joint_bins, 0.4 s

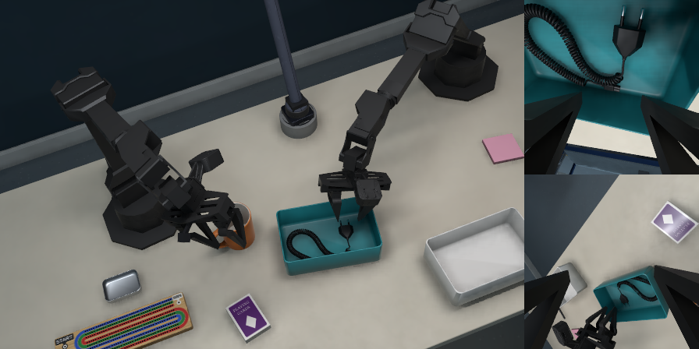R joints 12 -10 89 16 74 -124, 432 -337 313, 37 35 -86, -61 -60 -51, 66. L joints 61 39 58 -7 59 47, 377 -60 99, 29 -31 -91, 32 92 -21, 46. Camera 979 -402 1214, -58 16 -80, 42 90 -12

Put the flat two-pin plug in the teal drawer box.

128 128 128 128 128 128 255 136 83 164 125 138 135 254
